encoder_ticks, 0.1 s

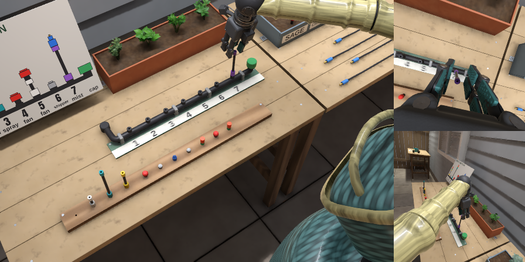R joints 103 44 82 96 89 79 -135, 846 -197 173, 25 4 -97, 13 -99 0, 32. Torso joints 565. Camera -13 351 1159, 51 -25 -82, -44 -90 0
3217,2550,2977,3144,3058,2946,515,32,565

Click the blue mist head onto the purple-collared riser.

3218,2549,2997,3142,3062,2966,514,32,568
